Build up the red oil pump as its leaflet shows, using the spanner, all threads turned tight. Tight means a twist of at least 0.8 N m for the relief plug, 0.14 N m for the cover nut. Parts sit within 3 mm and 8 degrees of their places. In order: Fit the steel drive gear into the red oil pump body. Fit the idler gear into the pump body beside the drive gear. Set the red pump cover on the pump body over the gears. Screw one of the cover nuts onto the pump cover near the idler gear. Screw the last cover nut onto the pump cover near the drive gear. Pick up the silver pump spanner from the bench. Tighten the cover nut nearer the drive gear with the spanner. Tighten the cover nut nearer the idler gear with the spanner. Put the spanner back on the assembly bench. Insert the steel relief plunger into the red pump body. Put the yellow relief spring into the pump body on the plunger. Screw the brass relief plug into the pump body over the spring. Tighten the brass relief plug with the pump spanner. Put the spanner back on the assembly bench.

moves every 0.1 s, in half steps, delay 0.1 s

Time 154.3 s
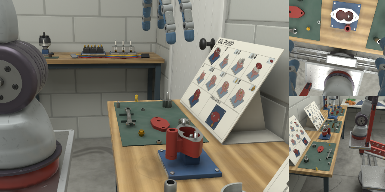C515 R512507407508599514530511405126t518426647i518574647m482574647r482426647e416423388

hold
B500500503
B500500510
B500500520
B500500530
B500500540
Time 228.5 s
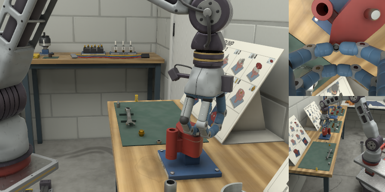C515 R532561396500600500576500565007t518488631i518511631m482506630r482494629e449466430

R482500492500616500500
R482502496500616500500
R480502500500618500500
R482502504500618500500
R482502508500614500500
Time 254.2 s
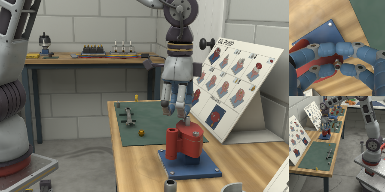C515 R522560423500600500535500594000t518493630i518505630m482512631r482489631e437459442

R500504500
R502504500
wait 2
R500502500
Ri500498499
hold
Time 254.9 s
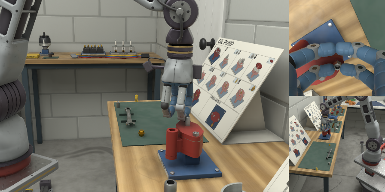C515 R522561423500600500535500594000t518493630i518505630m482512631r482489631e437459442

hold
R502502506500530500500
R506502510500564500500
R508500512502586500500t500501499
R512500512502600500500
R514502510500608502500
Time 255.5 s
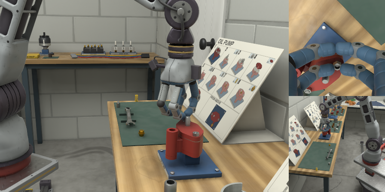C515 R523561425500600500569500573000t518492630i518505630m482512631r482488631e438459442

R516502506500608502500
R516500504502608500500
R516500500502608500500
R516502498500608500500
R514502494500606500500
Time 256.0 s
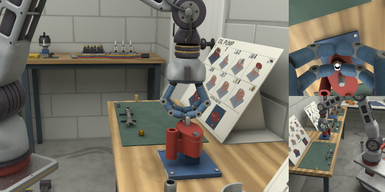C515 R527561426499600501596501471000t518492630i518505630m482512631r482488631e442461442

R512500494500590500500
R508500494500568500500
R504500496500536500500t500499500i500501500m500497499r500502499
R500500500500504500500t500495500i500506500m500500499r500499499
R496500504498470498500t500494501i500508501m500502500r500497500
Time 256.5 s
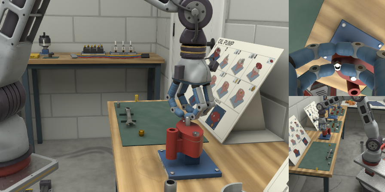C515 R530561425499600500562501421000t518492630i518506630m482512631r482489631e444462441

R494500506496442498500i500508501
R490500508494416500500m500502500
R486502506494400502500t500499500
R484502504492394504500
R484502500492392504500
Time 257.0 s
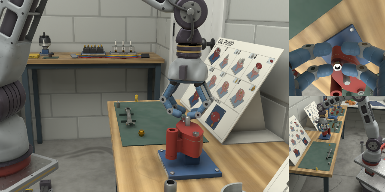C515 R527561426500600496598499479012t518486631i518514631m482515631r482486631e441460443

R484500498492392506500
R484500496492392506500
R486500492492392508500
R488500490492396510500t500502500i500497499m500498500r500502500
R492500490494412510500t500505500i500494499m500495500r500505500
